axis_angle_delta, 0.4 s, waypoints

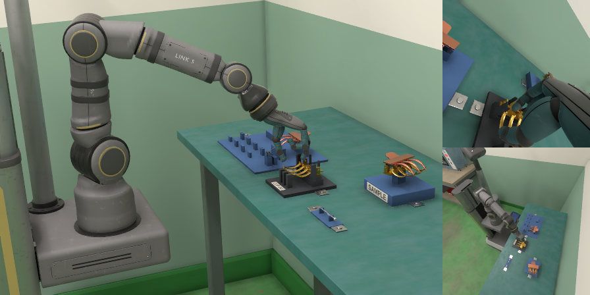R 452 -146 859, 5 -3 -100, 92 -39 6, 18, tips 13 18 104, 13 60 105, 5 36 62. Base. Camera -163 -1524 1399, 30 90 -32, 94 -33 -5

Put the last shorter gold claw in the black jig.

position: -0.2 0.1 -1.1; rotation: 0.00 0.07 1.00 4.1; gripper: 1.8; thumb: 0.0 -0.1 0.0; index: 0.0 0.0 0.0; middle: 0.0 0.0 0.1
base: 0.0 0.0 0.0
